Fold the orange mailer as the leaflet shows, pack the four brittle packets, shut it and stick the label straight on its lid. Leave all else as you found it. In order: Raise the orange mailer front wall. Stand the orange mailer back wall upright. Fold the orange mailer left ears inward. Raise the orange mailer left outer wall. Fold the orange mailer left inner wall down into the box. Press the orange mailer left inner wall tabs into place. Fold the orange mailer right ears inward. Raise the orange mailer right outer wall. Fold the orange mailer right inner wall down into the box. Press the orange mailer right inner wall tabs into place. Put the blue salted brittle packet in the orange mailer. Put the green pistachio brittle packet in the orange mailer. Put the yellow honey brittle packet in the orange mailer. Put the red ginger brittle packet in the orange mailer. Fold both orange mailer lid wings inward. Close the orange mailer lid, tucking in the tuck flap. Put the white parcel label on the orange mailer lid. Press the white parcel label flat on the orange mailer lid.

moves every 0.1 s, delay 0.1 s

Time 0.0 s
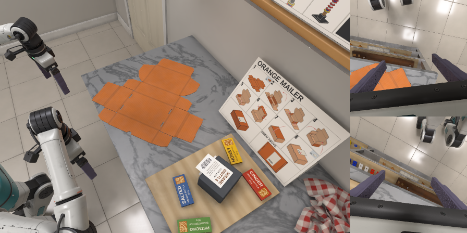C555 R422690332500600500424500565128e444656269 L378686421500600500424500565128e307642428

hold
R500498500 L500498500
R500492500e500492500 L500492500e500492500
R500484500e500483500 L500484500e500483500
R500477500e500478500 L500477500e500478500
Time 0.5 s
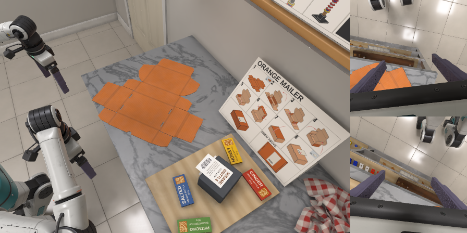C555 R422686332500600500424500566128e444652269 L378682421500600500424500565128e307638428

R500474500e500477502 L500473500e501476499
R500475500e500477502 L500475500e501477499
R500479500e500479500 L500479500e500479500
R500479500e500479500 L500480500e500479500
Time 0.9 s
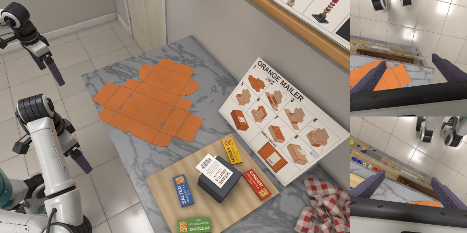C555 R422676332500600500424500565128e444645269 L378672421500600500424500565128e307630427

R500480500e500479500 L500480500e500479500
R500480500e500479500 L500479500e500480500
R500481500e500480499 L500481500e500481500
R500486500e500483498 L500487500e499483501
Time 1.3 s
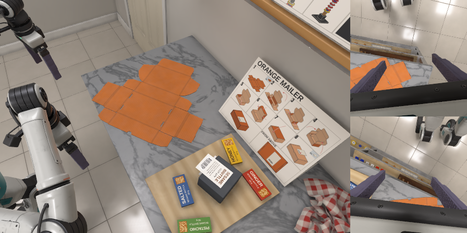C555 R422666332500600500424500565128e444633269 L378662421500600500424500565128e308619427

R500494500e500490498 L500494500e498491502
hold
hold
hold
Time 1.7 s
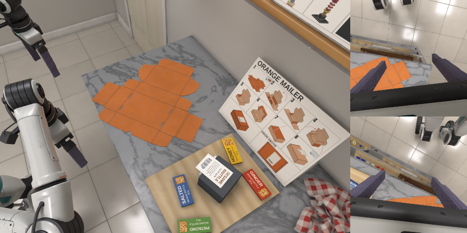C555 R422665332500600500424500566128e444631269 L378660421500600500424500565128e307616428

hold
hold
B502500494
B507500484
B512500471
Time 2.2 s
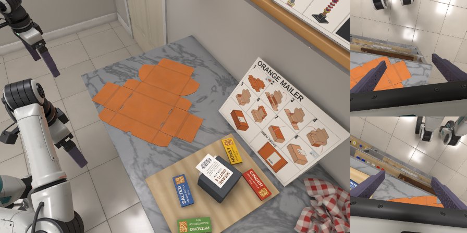C555 R423665331500600500425500566128e444631267 L380660421500600500425500566128e310616429

B517499459
R501500499 L501500499 B521499449
B525499440
R500500499 B528498433
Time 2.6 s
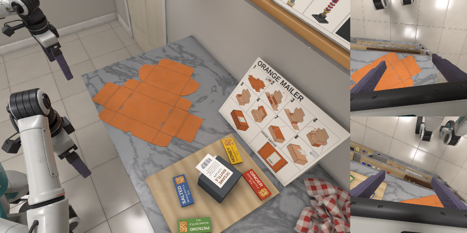C555 R431665322500600500435500576128e442631254 L400660416500600500435500576128e335616434

L501500500 B530498428
B530498426
B530498425
B530498426
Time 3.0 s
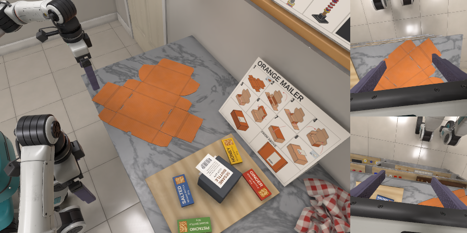C555 R440665305500600500453500588128e436631235 L431660404500600500453500588128e372616435

B529498430
B527498436
B523499443
B519499452
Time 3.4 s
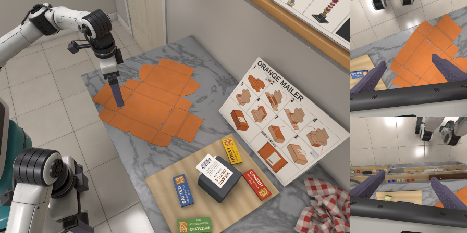C555 R445665287500600500473500596128e427631221 L457660386500600500473500596128e405616429

B515499463
R500500501 B510500475
L499500501 B505500488
B502500501
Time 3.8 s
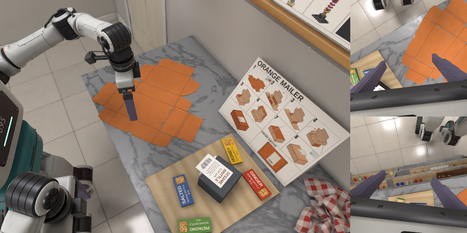C555 R446665279500600500483500599128e423631215 L468660375500600500483500598128e417616425

B501500513
B502500526
R501500501 L500500502 B504500538
B505500549
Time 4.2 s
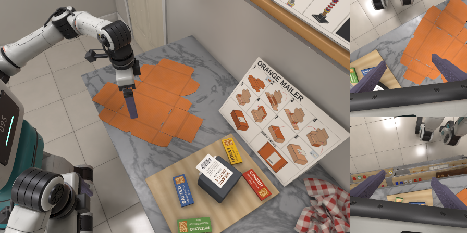C555 R449665284500600500477500597128e432631221 L466660382500600500477500597128e411616431

B506501558
R500500501 B506501565
L500500501 B506500571
B507500574
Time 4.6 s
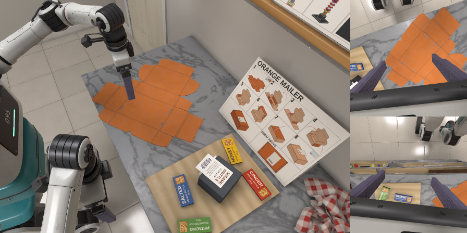C555 R459665305500600500460500592128e454631241 L456660404500600500460500592128e392616442

B507500575
B507501573
L499500500 B506501569
B506500564
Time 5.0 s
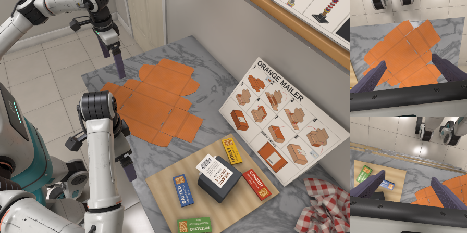C555 R465665331500600500440500580128e475631268 L440660427500600500440500580128e369616450

B505500556
L501500499 B504500546
B503500535
B502500523
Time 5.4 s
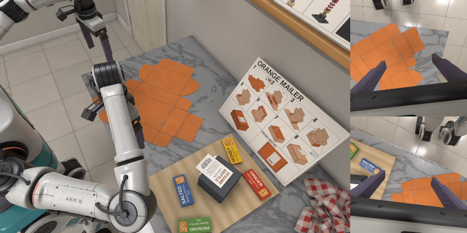C555 R465665350500600500428500569128e484631287 L425660441500600500428500569128e353616452

R500500499 L501500499 B501500511
R500500498 L501500499
hold
hold
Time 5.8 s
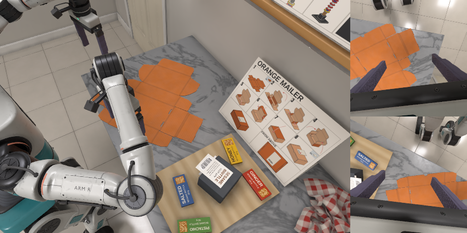C555 R465665353500600500426500567128e485631289 L423660443500600500426500567128e352616452

hold
R518512519505511501460e499500495 L504513504501486495460e488498505
R535525536510522502460e499505494 L507526508502471490460e478502510
R540528541511524502460e501511497 L508530510502466488460
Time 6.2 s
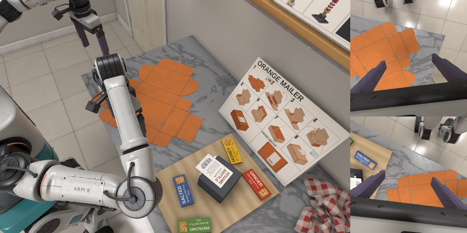C555 R470669359499600505434496575128e485632288 L424664444505600502417503555128e347616454

R539526539512523502460e501513502 L508529510502466487500
R539525538512523501460e501511503 L508529510502466487460e485518509
R539525538511523501460e501512506 L508530510502466488460e490519507
R541526541512524501460e502515510 L507529511502466488460e497509503
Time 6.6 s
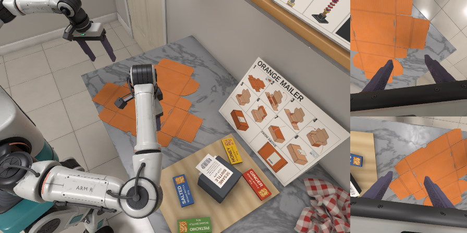C555 R485679374500598519460482590087e486636289 L427676448519598511402517513087e341621457

R543528542513525501460 L506529511502466488460e496514504
R542527541513525501460 L506528511502466487460e500517503
R540525539512524501474 L506529511502466487474
R540525538511523501500 L505529511502466488500
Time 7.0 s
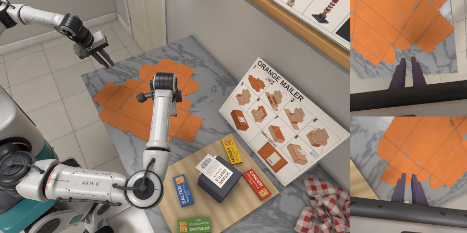C555 R505692394508593536500464593000e487643297 L430690453527592528417537459000e341629459

R540525537512523501500 L505528511502466488500
R540525537512523501500 L504527511502468488500
R537522534511522501500 L503524509502471490500
R523513521507514500500 L501514505501483494500
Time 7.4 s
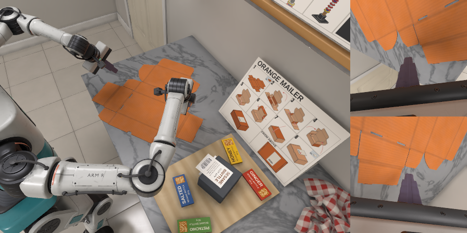C555 R522703409519587546531450581000e486650309 L432703458525586544453551428000e347637457

R508504507 L500505502
R501499501 L499499500500499499500
hold
L501500500
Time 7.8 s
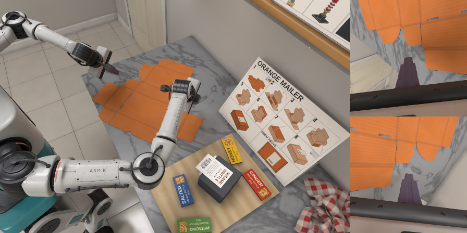C555 R526705413523585547537447576000e486650310 L432705459524585547463553424000e348638457

R501503500 L501503501
R502519501 L502518501
R503535502 L503534501
R502536501 L502536501
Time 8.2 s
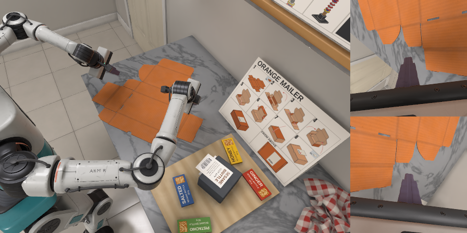C555 R526710413524585547537447576000e485654311 L433710459523585547463553424000e349642456

R500528501 L500528500
R499519500 L500519499
R499513499 L501512499
L500506499
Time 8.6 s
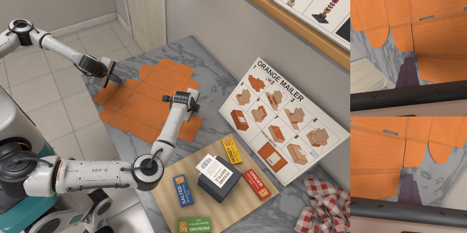C555 R527722413524585548537447576000e484657311 L433722459523585547463553424000e350647455

hold
R499502500 L500502499500500501500
hold
hold
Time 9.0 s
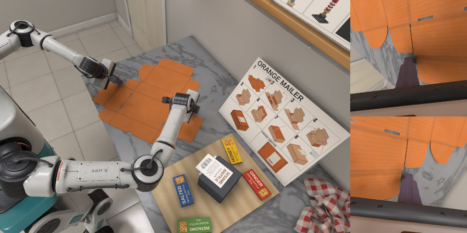C555 R527722413524585548537447576000e484657311 L433722459523585548463553424000e350647455

R494503498 L501502494
R489503495 L503503490499501500500
R487503490500502501500 L504503490499503500500
R487503486500505501500 L505503494499506500500
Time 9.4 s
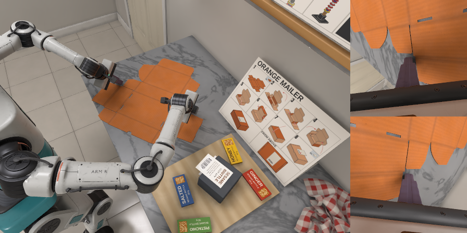C555 R525722413524584548537446576000e485657309 L434722458523584548463554424000e351647455

R488503482499507501500 L505503498499508500500
R487504479499508501500 L505503501499510500500
R482505475499511501500 L506503505499512500500
R477506471498513501500 L506503509499513500500
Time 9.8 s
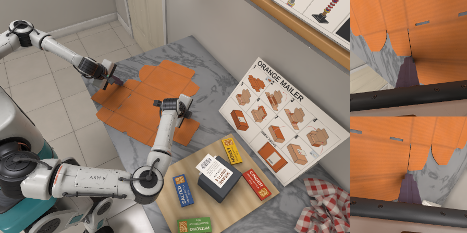C555 R518721404530584546546445570000e485657299 L435722458529585545453553429000e348646456

R474506471499513501500 L504503512500513500500
R471506474498513502500 L503503513501513500500
R469507477498513502500 L501503514501512500500
R468507480498512502500 L499503514500512500500
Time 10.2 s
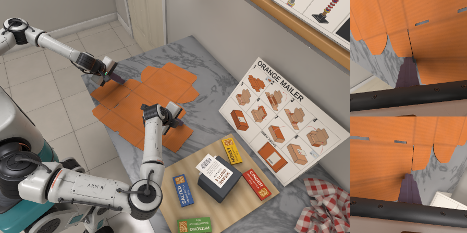C555 R509721394537584540557445561000e484657293 L436722461536585538442553438000e343646458

R465506483498511502500 L497503515500511500500
R463507487498511502500e500504507 L496503515501510500500e485495505
R463507491498510503500 L493503516501509500500
R463506494498509503500 L490503517501508500500
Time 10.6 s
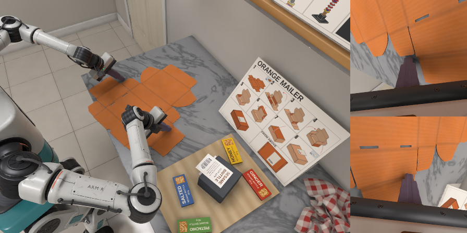C555 R494721387545583532568445549000e484659294 L435722466543585531431553451000e334643460

R465506497499507502500 L489503515500506501500
R470507500499504502500 L488503514500505501500
R478506501498502502500 L489503511
R483506502499501503500 L491503508501501501500
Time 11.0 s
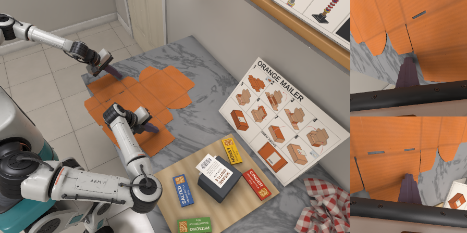C555 R482721386547584528572445542000e483663301 L431722471547585526427553458000e328643461

L494503505
R494506501499500502500
hold
hold
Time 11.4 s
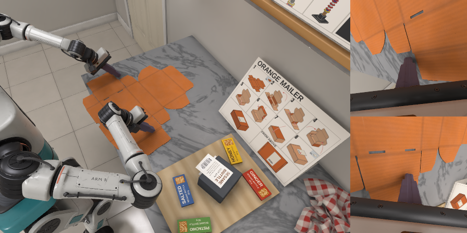C555 R479721386547584526573446541000e483664303 L430722472547584526426554459000e327643462

R497498501
R501491502500498502500
R515489505500495501500
R528493507500493500500
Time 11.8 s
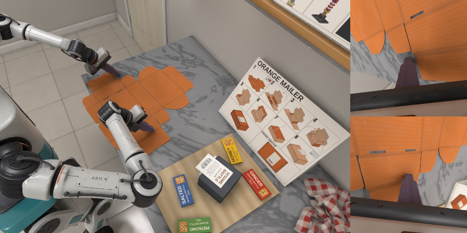C555 R480719387545585527573447543000e484661301 L430722472547584526426554459000e327643462

R533497509500492500500
R532499508500491500500
R524506506501493500500 L499503500500496501500
R515513504501496500500 L499503497500493501500
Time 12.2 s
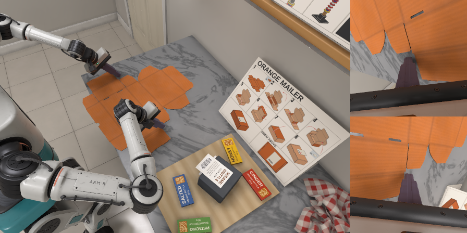C555 R492718390542585532568447551000e484658297 L429722472547584526426553459000e327643462

R505513502 L500504494500493501500
R498508501 L500504492499493500500
R493505500 L501504490499493500500
R489504500 L502504490499494500500
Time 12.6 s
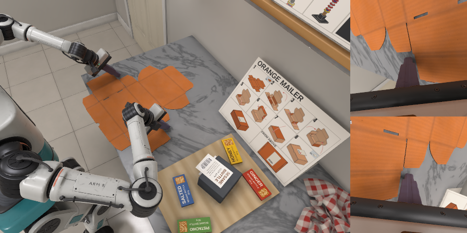C555 R495722391542584534566446553000e484660295 L429722471543584533432554450000e330644461

R486504498499501501500 L502504490498498500500
R484504495499503502500 L502504492498503501500
R483504492499504502500 L503504494498505501500
R482504489499505502500 L503504495498506500500
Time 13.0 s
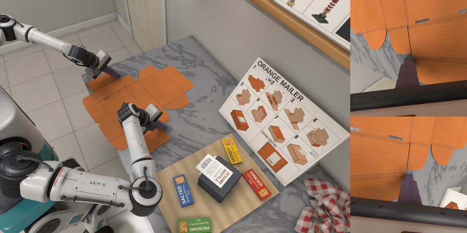C555 R491722390543584533567446551000e483661296 L429722470542584534433554449000e330644461

R481504487499506501500 L504504496498507500500
R480505487499506502500 L504504496499508500500
R482506488499506502500 L505504496499507500500
R485506489498505502500 L505504496499506500500
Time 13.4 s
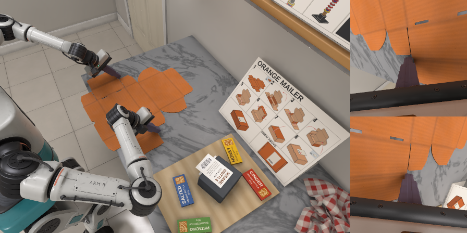C555 R484722385546584529571445544000e483663297 L430722470545584529428554455000e329643461

R490506492498503502500 L504504497
R495506496
hold
hold
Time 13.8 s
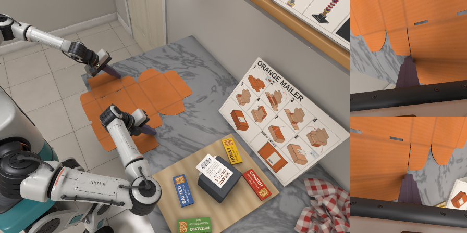C555 R481722383547584527573446541000e483663298 L430722470546585527427553458000e328643461

R498494496499500501540 L502492499499501500540
R500483495499501504540 L500481497497500500540
R504478499501504515540 L491480486486493499540
R505482503503507528540 L482488471474488499540e480494502
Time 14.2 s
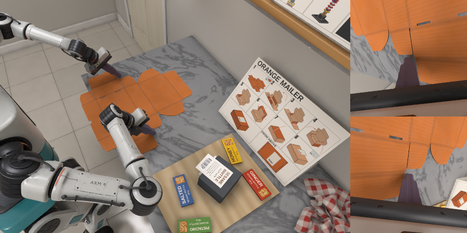C555 R481717382542587526576450541008e484660295 L430717468546586524427551455000e326641462

R506484506505508534540e502482480 L479494464468486499540e476499501
R506483506506508535531 L479494463466485498529
R506481506506508533500 L477494463466485498500
R505482506506507531500 L476495464467484499500
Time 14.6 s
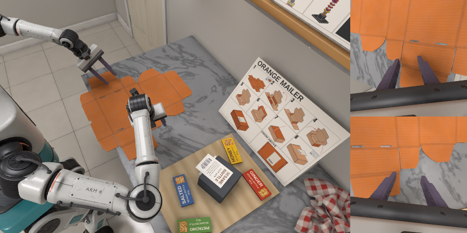C555 R484709384499595530596492528071e484654289 L421714453546588491442523422050e314642462

R505481507506508532500 L476495465467484500500
R506479507506508534500 L476495466466485499500
R507478507506508534500 L475496468467485499500
R508477507505508534500 L474498470467484499500
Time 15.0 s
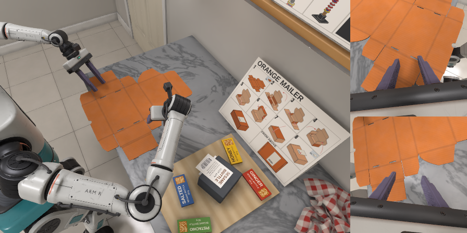C555 R486702387463584539593532519071e484656291 L412712440552578465460486409050e302646459

R508477506505508533500 L474498471467484499500
R508478506505508531500 L474499473467484499500
R510477507505508531500 L474500475468484499500
R512475507505508533500 L475502478468484499500
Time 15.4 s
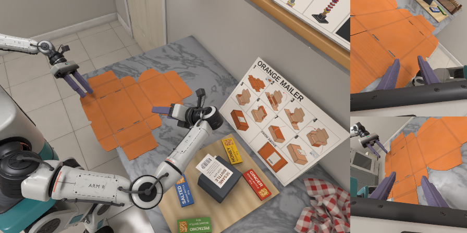C555 R490690390431549553563576513071e484661303 L399711426566551445484438423050e282651451

R513476507505507532500 L476505480468484499500
R512479506504507528500 L478507483468483499500
R507487504502504517500 L482510486468482499500
R503497501501501506500 L488514491469481498500
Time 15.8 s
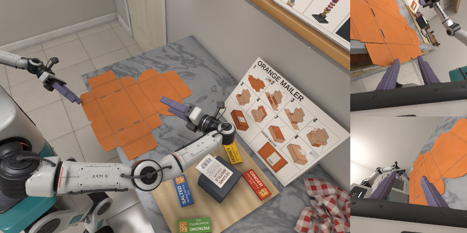C555 R496680393423511563526596514071e482663315 L388713417581523447499409459050e273654444

L503521499471480497500e507527497
R500500500 L519526504475481496500
L531518499485488498500
L534506491
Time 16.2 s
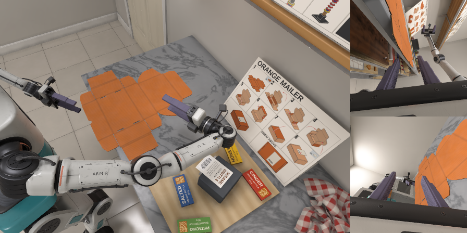C555 R496679393423509563523596515071e482663315 L392723416594501466500400499050e279669443

L530500490
L523499492
L515500495
L509500497
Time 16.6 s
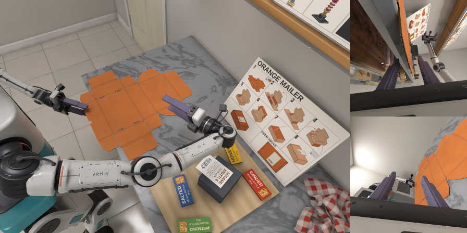C555 R496679393423509563524596515071e482663315 L404723413595500468500400500050e284674443

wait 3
L500500500500500500460
L500500500500500500460
L500500500500500500460
hold
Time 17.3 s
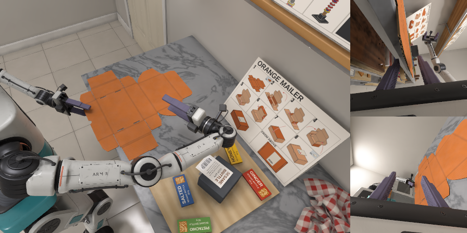C555 R496679393423509563524596515071e482663315 L405723412595500468500400500050e284675443

hold
L500500500500500500469
hold
hold
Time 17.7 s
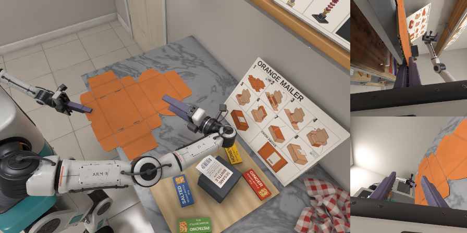C555 R496679393423509563524596515071e482663315 L405723412595500468500400500003e284675443

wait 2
L500494500501500498500
R499500500500501500500 L500487500503500495500
R499500499 L500479500505500492500
L500472500506500489500
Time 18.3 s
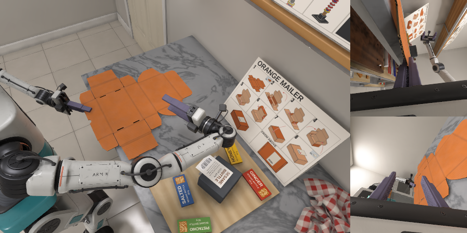C555 R496680393423509564524596515071e482664313 L405720412595497468496400497003e283674443

L501467501507500487500
R499500499 L501466501507500487500
L501470500506500489500
R499500499 L501476500505500491500e501496503
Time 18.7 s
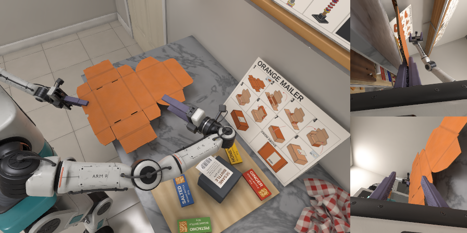C555 R495680392423509564524596515071e482664313 L406707413593486467481403488003e282673442

L500484500503500493500
R499500500 L500490500502500495500
hold
hold
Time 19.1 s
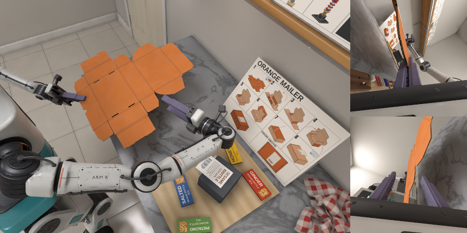C555 R495679392423509564524596515071e482664312 L406699413592478466471406482003e282672443

hold
R488502510
R475503520
R470504524
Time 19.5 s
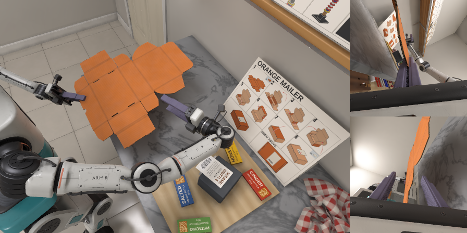C555 R491680395423509563524596515071e481667309 L406699412592478466471406482003e282672443

R471503524500501500500
R471503525
R472503525
R471504525
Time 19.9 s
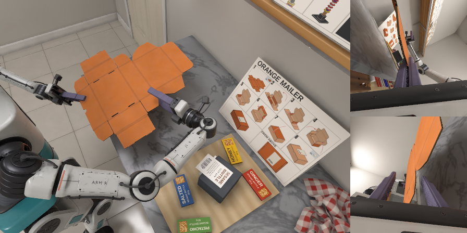C555 R478682406424509564524596514071e480672307 L406699412592478466471406482003e282672443

R473504522
R484502513 L500499500
R495500504
hold
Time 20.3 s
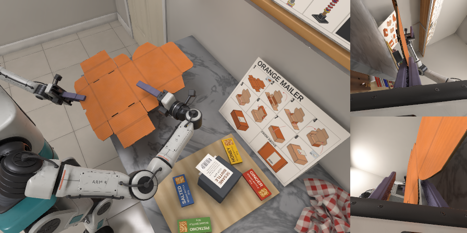C555 R469683414424509564524596514071e478674308 L406699413592478466471406482003e282672443

hold
R500500500
R500500500500500500460
R500500500500500500460
R500500500500500500460
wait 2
